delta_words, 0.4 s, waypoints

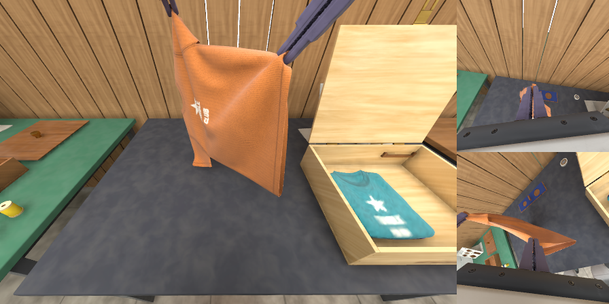R 99 45 293, -41 81 41, 63 58 -51, 3. L -143 -14 522, 0 69 72, 95 -22 21, 5. Base. Head 0 42. Camera 1287, 0 67 74, 100 0 0

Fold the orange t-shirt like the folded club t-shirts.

R right 23 up 29 away 38 tipaway 11 ccw 3 tipright 7 close 3 L left 11 up 29 near 1 tipaway 4 ccw 5 tipright 6 open 2 B500500500 E501500
